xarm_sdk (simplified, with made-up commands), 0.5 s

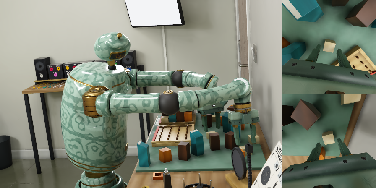R 708 -221 69, 4 -12 -99, 96 29 0, 54. L 576 -31 67, 0 0 -100, -85 -52 0, 54. Base. Camera 608 -1713 638, -19 95 -23, 98 17 -10
right.set_servo_cartesian([708.4, -220.6, 69.2, -179.9, 7.4, 107.0])
right.set_gripper_position(416)
left.set_servo_cartesian([576.4, -30.9, 67.3, 179.9, 0.2, -58.3])
left.set_gripper_position(416)
base.move(0.0, 0.0, 0.0)

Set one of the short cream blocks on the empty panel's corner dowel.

right.set_servo_cartesian([708.6, -218.4, 69.3, -180.1, 7.4, 106.9])
left.set_servo_cartesian([576.0, -31.2, 68.4, 179.9, 0.2, -58.3])
base.move(0.0, -0.1, 0.0)
